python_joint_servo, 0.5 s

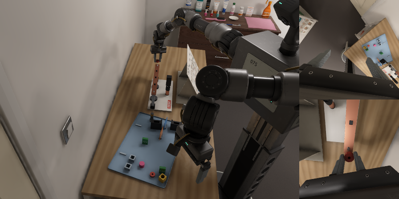R joints -37 93 -43 51 -14 40 -173, 113 -867 975, 0 0 -100, 97 -25 0, 28. L joints 127 9 -128 70 -74 45 145, 608 176 1339, 0 0 -100, 0 -100 0, 110. Torso joints 925. Base. Camera 929 482 1952, -37 -65 -66, -89 46 5
right.servo_j([-0.643, 1.615, -0.743, 0.884, -0.245, 0.702, -3.017])
right.gripper.move(0.028)
left.servo_j([2.224, 0.150, -2.234, 1.230, -1.295, 0.783, 2.539])
left.gripper.move(0.110)
torso.move(0.925)
base.move(0.000, 0.000, 0.000)

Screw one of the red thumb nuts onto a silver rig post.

right.servo_j([-0.615, 1.608, -0.740, 0.892, -0.284, 0.692, -2.914])
right.gripper.move(0.016)
